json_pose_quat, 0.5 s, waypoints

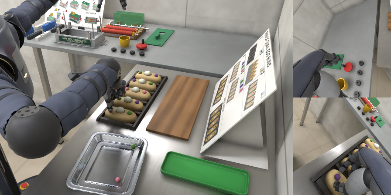R 394 -166 49, 0 0 -100, 25 97 0, 12, tips 15 28 125, 15 66 126, 6 44 72, -10 40 64, -22 39 58. L 501 280 254, 0 0 -100, -100 0 0, 96, tips 15 12 123, 21 -106 124, 4 -106 125, -13 -107 122, -28 -104 102. Camera 291 -941 605, 24 79 -56, 96 -30 -1
{"right": {"position": [0.394, -0.166, 0.049], "rotation": [0.000, 0.128, 0.992, -0.002], "gripper": 0.012, "thumb": [0.015, 0.028, 0.125], "index": [0.015, 0.066, 0.126], "middle": [0.006, 0.044, 0.072], "ring": [-0.010, 0.040, 0.064], "little": [-0.022, 0.039, 0.058]}, "left": {"position": [0.501, 0.280, 0.254], "rotation": [0.001, 0.708, -0.707, -0.001], "gripper": 0.096, "thumb": [0.015, 0.012, 0.123], "index": [0.021, -0.106, 0.124], "middle": [0.004, -0.106, 0.125], "ring": [-0.013, -0.107, 0.122], "little": [-0.028, -0.104, 0.102]}}

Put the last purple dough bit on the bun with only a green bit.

{"right": {"position": [0.386, -0.187, 0.119], "index": [0.015, 0.065, 0.125], "middle": [0.006, 0.044, 0.074], "ring": [-0.010, 0.040, 0.065], "little": [-0.021, 0.039, 0.058]}}
